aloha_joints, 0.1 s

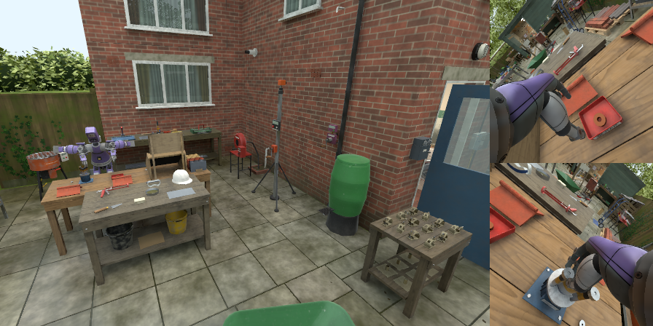R joints 145 49 -101 127 70 -73 74, 489 -105 975, 0 0 -100, 99 16 0, 15, tips 10 32 123, 25 63 125, 6 61 124, -10 43 56. L joints 139 66 -89 127 69 -84 60, 495 231 1003, 3 9 -100, -100 -1 -3, 49, tips 15 -3 124, 15 -90 125, 6 -44 74, -10 -40 66. Torso joints 336. Base. Camera 4045 544 2097, -85 40 -34, 42 91 1
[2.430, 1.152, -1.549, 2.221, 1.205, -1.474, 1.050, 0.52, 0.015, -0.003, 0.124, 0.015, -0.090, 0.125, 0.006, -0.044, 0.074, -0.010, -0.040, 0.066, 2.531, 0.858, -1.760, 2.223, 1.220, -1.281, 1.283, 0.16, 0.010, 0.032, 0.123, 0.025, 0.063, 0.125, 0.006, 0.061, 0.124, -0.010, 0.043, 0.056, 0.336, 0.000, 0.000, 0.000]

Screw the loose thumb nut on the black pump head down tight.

[2.430, 1.154, -1.548, 2.221, 1.205, -1.472, 1.049, 0.51, 0.015, -0.003, 0.124, 0.015, -0.091, 0.125, 0.006, -0.044, 0.074, -0.010, -0.040, 0.066, 2.535, 0.828, -1.759, 2.229, 1.199, -1.340, 1.393, 0.00, 0.023, 0.053, 0.116, 0.022, 0.052, 0.121, 0.006, 0.053, 0.121, -0.010, 0.042, 0.056, 0.336, 0.000, 0.000, 0.000]
